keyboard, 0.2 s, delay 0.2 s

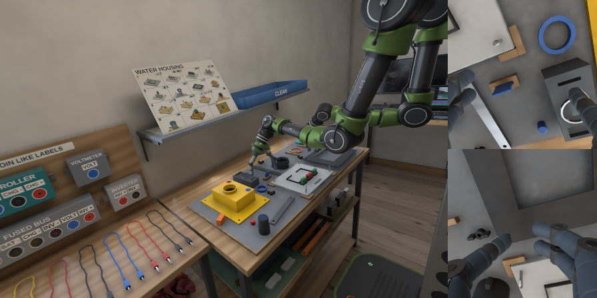R 433 500 1126, 0 100 0, 52 0 -85, 23, tips 0 -21 145, 12 20 147, -12 20 146. L 123 496 965, 2 100 1, -96 2 -26, 104, tips 0 61 146, 12 -60 147, -12 -60 146. Base. Camera 586, -5 35 94, 99 16 0

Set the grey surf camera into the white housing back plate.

L> a38 f2 w8 q11 j1
